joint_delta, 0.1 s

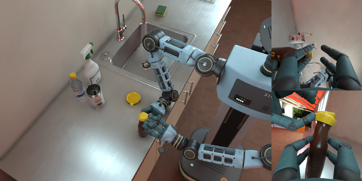R joints 51 101 -125 133 -81 -81 -139, 346 -398 95, 99 -16 7, -17 -96 21, 24, tips 19 -15 129, 19 25 132, -19 22 131, -19 -21 131. L joints 68 -16 -101 59 -135 -28 28, 374 -367 185, -5 -98 18, 0 18 98, 20, tips 19 18 131, 19 -18 131, -19 -24 132, -19 18 131. Torso joints 748. Camera 824 -126 1138, -49 -32 -81, -49 87 -4

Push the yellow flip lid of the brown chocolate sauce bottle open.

R499493497492505502490485t499513495i500467485m500471488r500527488 L503496506501504504501501t500500500i500500500m500509498r500500500
